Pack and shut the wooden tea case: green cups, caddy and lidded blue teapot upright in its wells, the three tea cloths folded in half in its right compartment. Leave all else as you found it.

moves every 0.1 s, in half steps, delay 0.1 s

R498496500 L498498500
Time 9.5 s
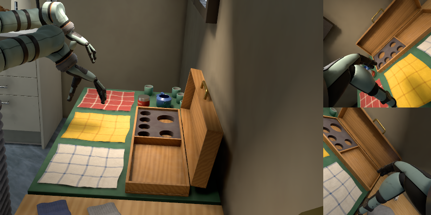C523 R450609502500600500599500512081t513490603i518589604m503590605e390567433 L427606591500600500401500488081t513510603i518411604m503410605e375578656

R498502500 L498502500e500500502
R498516500e506516501 L498516500e501494504
R500532500e510530500 L500530500e503502506
R500544500500500502500e512542500 L502542500500500502500e507514505
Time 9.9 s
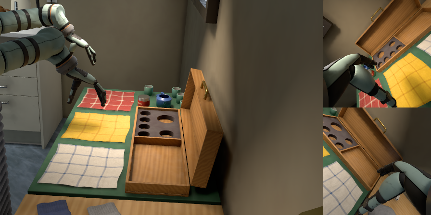C523 R450613502500600500599500512081t513490603i518589604m503590605e391570433 L427610591500600500401500488081t513510603i518411604m503410605e375578656

R500548500e512544498 L500548500e507520505
R500540500e512540498 L498538500e507524507
R498536500e512542498 L498536500e509526507
R496536501e512546498 L496536501e511530504
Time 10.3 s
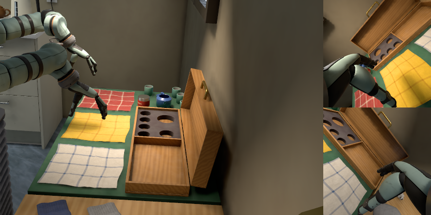C523 R451624502499600500599501512081t513490603i518589604m503590605e393580432 L427621591499600500401499488081t513510603i518411604m503410605e377583658

R496530501e512540498 L498530500e511530504
R498532500e512542498 L498532500e511530504
R498534500e514544498 L496534501e511530504
R498534500e514546498 L498534500e511530504
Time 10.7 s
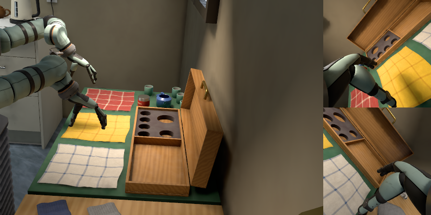C523 R451633502499600500599501512081t513490603i518589604m503590605e395589431 L427629591499600500401499488081t513510603i518411604m503410605e379589659

R496530501e512544498 L498532500e511528504
R496524501e510538498 L496524499e511524504
R494518499500500498500e512540498 L494518499e509522505
Re508532499 L494506501500500498500e505512503
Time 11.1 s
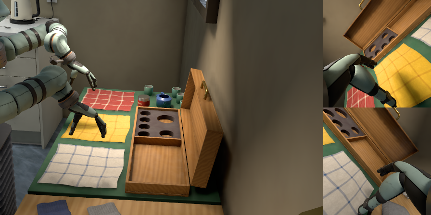C523 R450639502500600500599500512081t513490603i518589604m503590605e397598430 L427636591499600500401499488081t513510603i518411604m503410605e381594659

R496494501
L494494499
hold
hold
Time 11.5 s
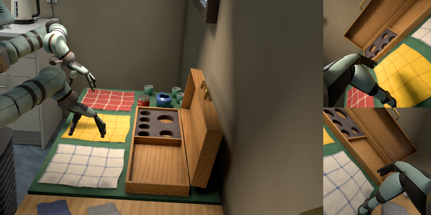C523 R450638502500600500599500512081t513490603i518589604m503590605e397599430 L426635591500600500401500488081t513510603i518411604m503410605e381594660

hold
B503502499
B510509496
B520517492
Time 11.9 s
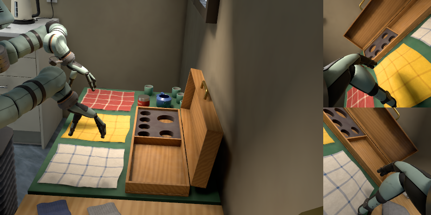C523 R451638502500600501599500511081t513490603i518589604m503590605e398599431 L428635591500600501401500488081t513510603i518411604m503410605e383594661

B530525488
B538532486
B543537484
B545538483
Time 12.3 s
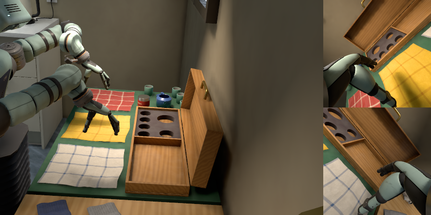C523 R464639513500600500600500507081t513490603i518589604m503590605e408599443 L445636602500600500400500492081t513510603i518411604m503410605e402594673

B544537483
B540534484
B534529486
B526522490
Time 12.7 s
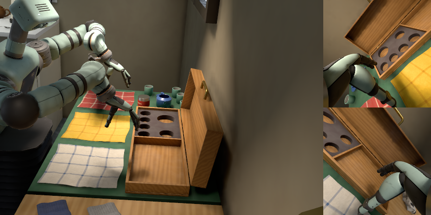C523 R479639523500600500600500502081t513490603i518589604m503590605e419599455 L464636613500600500400500497081t513510603i518411604m503410605e425594686

B516514494
hold
hold
hold
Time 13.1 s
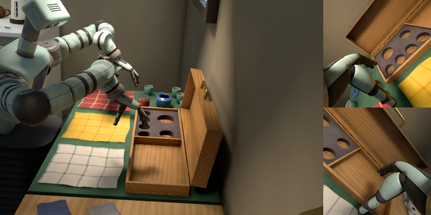C523 R482639524500600500600500501081t513490603i518589604m503590605e421599458 L468635615500600500400500499081t513510603i518411604m503410605e430594689

hold
hold
R503500504
hold
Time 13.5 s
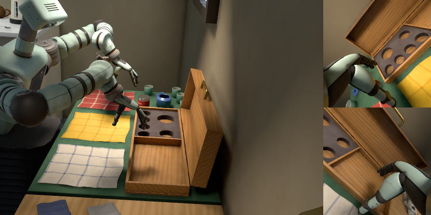C523 R482639524499600500600501501081t513490603i518589604m503590605e422599458 L468636615500600500400500498081t513510603i518411604m503410605e430594688

hold
hold
hold
L501498508t500497501i500503501m500503500
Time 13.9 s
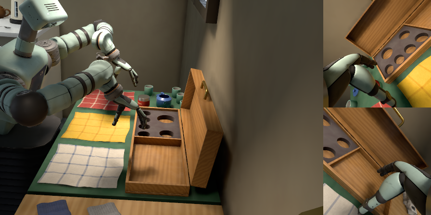C523 R482639524500600500600500501081t513490603i518589604m503590605e422599458 L468635615500600500400500499081t513510603i518411604m503410605e430594688

L503500520500498500500t500495501i500505501m500505500
L506500536500496500500m500505500
L508502549500496500500t500495500i500505500m500505500
L512502563500496500500t500498500i500502500m500501500
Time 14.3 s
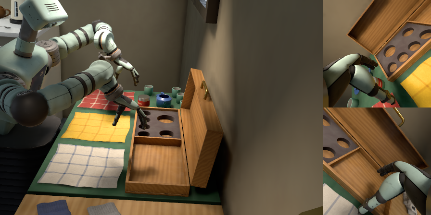C523 R482639524500600500600500501081t513490603i518589604m503590605e422599458 L470636622500600500400500496076t513505604i518417605m503416605e425595694

L515504570500494500500t500490501i500506501m500503500
L516504572500492500500t500498500i500501500
L516504572502494498500t500492501i500505501m500503500
L516504572502494498500t500502499i500499499
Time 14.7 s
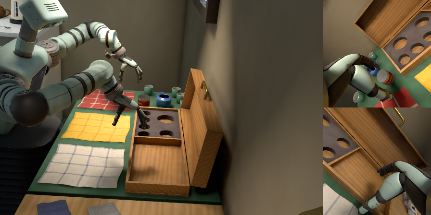C523 R482639524500600500600500501081t513490603i518589604m503590605e422599458 L474638638500600500400500492068t513500605i518420606m504418605e413597702

L516504572500494500500
L516504572500494500500
L516504572500492500500t500502500i500499500
L516504572500492500500
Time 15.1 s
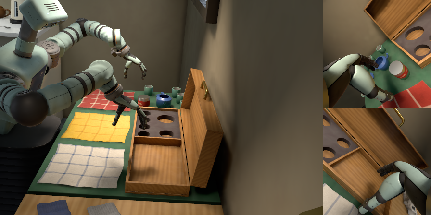C523 R482639524500600500600500501081t513490603i518589604m503590605e422599458 L477639655500600500401500487069t513501604i518420605m504419605e402596706

L516504572502494500500
L516504572502494500500
L515504570500494498500
L517504570500494498500
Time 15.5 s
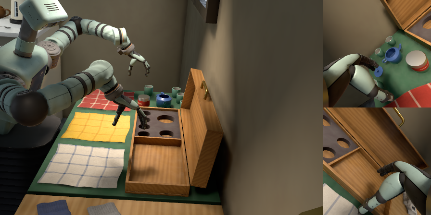C523 R482639524500600500600500501081t513490603i518589604m503590605e422599458 L481641671500600500402500482070t513502604i518420605m504419605e395595708

L516502572502492500500
L516502572502492500500
L515504568500494500500
L514504563500494500500
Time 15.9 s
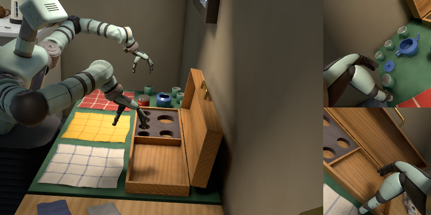C523 R482639524500600500600500501081t513490603i518589604m503590605e422599458 L485642687500600500403499477070t513502604i518420605m504419605e392595708

L511502553
L508500537502496498500
L503498522
L499498508
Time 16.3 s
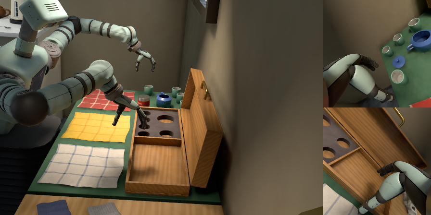C523 R482639524500600500600500501081t513490603i518589604m503590605e422599458 L487643696500600500403500474070t513502604i518420605m504419605e392596708

L498496502
hold
hold
hold
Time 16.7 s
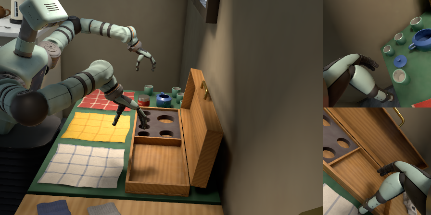C523 R482639524500600500600500501081t513490603i518589604m503590605e422599458 L487643697500600500403500474070t513502604i518420605m504419605e392596708

hold
L497496496
L497494496
hold
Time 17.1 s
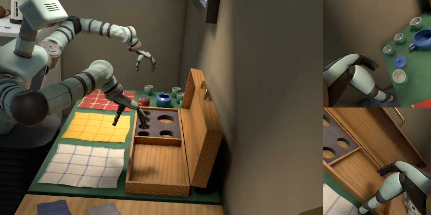C523 R482639524500600500600500501081t513490603i518589604m503590605e422599458 L487643696500600500403500474070t513502604i518420605m504419605e392595708

hold
hold
L498500498
L499506496500502500500
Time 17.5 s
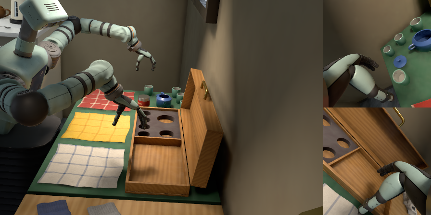C523 R482639524500600500600500501081t513490603i518589604m503590605e422599458 L487643696500600500403500474070t513502604i518420605m504419605e392596708

L505516493500506500500
L509524491500508500500
L508532489500508500500
L510538488500510500500
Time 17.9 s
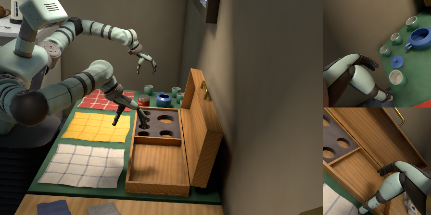C523 R482639524500600500600500501081t513490603i518589604m503590605e422599458 L489649695500600500402500479070t513502604i518420605m504419605e394597709

L510538488500512500500
L509538491500510500500
L507538491500506500500
L505540493500504500500
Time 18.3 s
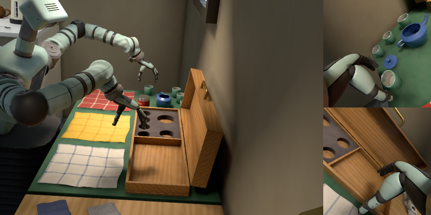C523 R482639524500600500600500501081t513490603i518589604m503590605e422599458 L492658693499600500401499487070t513502604i518420605m504419605e398601709

L501536496
L498530498
L498520498e508506499
L498510498e512500496
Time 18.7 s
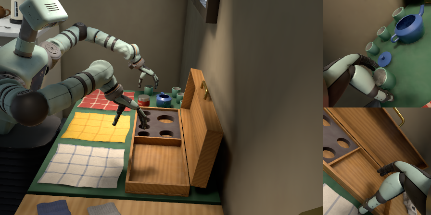C523 R482639524500600500600500501081t513490603i518589604m503590605e422599458 L492666692499600500401499488070t513502604i518420605m504419605e399603708

L498502498e506504499
Le506506499
hold
hold
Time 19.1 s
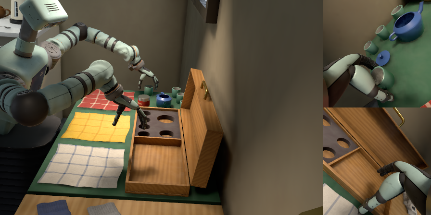C523 R482639524500600500600500501081t513490603i518589604m503590605e422599458 L492667692500600500401500488070t513502604i518420605m504419605e400603708

Lt500497500i500503500m500503500
Lt500495500i500505500m500505500
Lt500495500m500505500
Lt500495500i500505500m500505500
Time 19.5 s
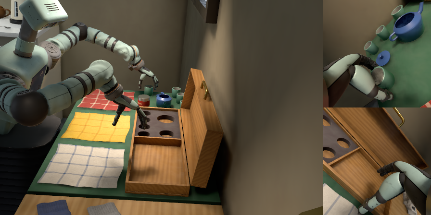C523 R482639524500600500600500501081t513490603i518589604m503590605e422599458 L492667692500600500401500488062t513498605i518424605m504423605e400603708

Lt500495500i500505500m500505500
Lt500495500i500505500m500505500
Lt500495500i500505500m500505500
Lt500496500i500505500m500505500
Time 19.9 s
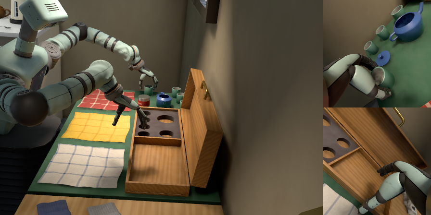C523 R482639524500600500600500501081t513490603i518589604m503590605e422599458 L492667692500600500401500488051t513492605i518429605m504429605e400603708

Lt500496500i500505500m500505500
Lt500496500i500505500m500505500
Lt500496500i500505500m500505500
Lt500496500i500505500m500505500
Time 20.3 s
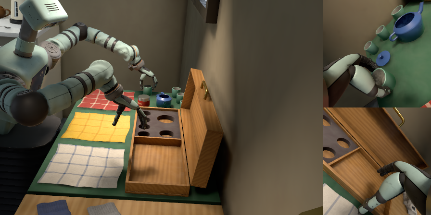C523 R482639524500600500600500501081t513490603i518589604m503590605e422599458 L492667692500600500401500488042t513489605i518434605m504434605e400603708

Lt500498500i500501500m500501500
Lt500492499i500504499m500501499
Lt500486498i500507499m500503499
Li500508499m500504499
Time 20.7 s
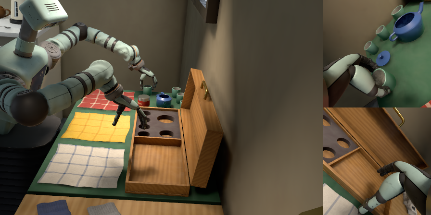C523 R482639524500600500600500501081t513490603i518589604m503590605e422599458 L492667692500600500401500488040t513488604i518435605m504434605e400603708

Lt501486498i500509499m500506499
Lt501488499i499508499
Lt501491499i499507499m500505499
Lt501490499
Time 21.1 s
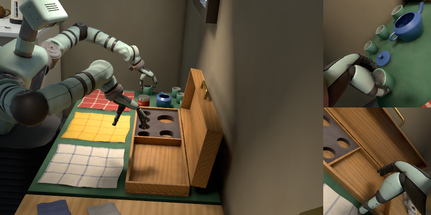C523 R482639524500600500600500501081t513490603i518589604m503590605e422599458 L492667692500600500401500488040t513487605i518436605m503435605e400603708

Li500506499
hold
hold
hold
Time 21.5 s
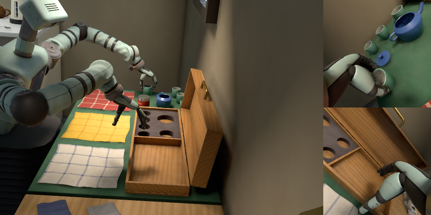C523 R482639524500600500600500501081t513490603i518589604m503590605e422599458 L492667692500600500401500488040t513487605i518436605m503435605e400603708

L498488500
L498478500
L498460498
L498444498
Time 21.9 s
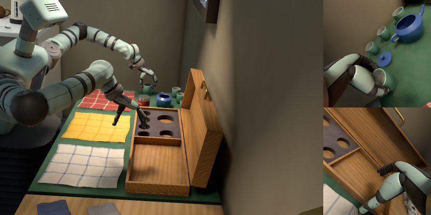C523 R482639524500600500600500501081t513490603i518589604m503590605e422599458 L492662692500600500401500488040t513487605i518436605m503435605e399602708

L497430496
L496426488t501488498i499508499
L498432472500502498500t502486498m500505499
L499444454500504498500t502485498i499509499
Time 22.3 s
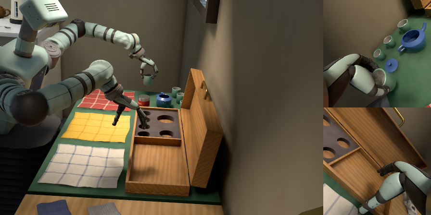C523 R482639524500600500600500501081t513490603i518589604m503590605e422599458 L492648689500600500401500488039t513487605i517436605m503435605e397598708

L497464444500512500500
L496480440500522500500t501486498
L497490434500524500500
L496494428500522500500
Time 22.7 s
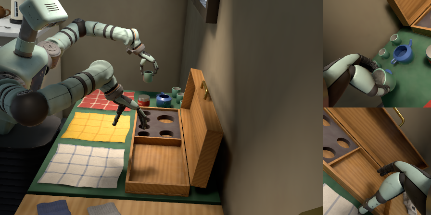C523 R482639524500600500600500501081t513490603i518589604m503590605e422599458 L492643676500600500400500502039t514487605i517435605m503435605e400599707

L496496424500520500500
L498498423500520500500
L498496423498520500500t500488498i500508499
L496496424498520500500t500489498e538506484
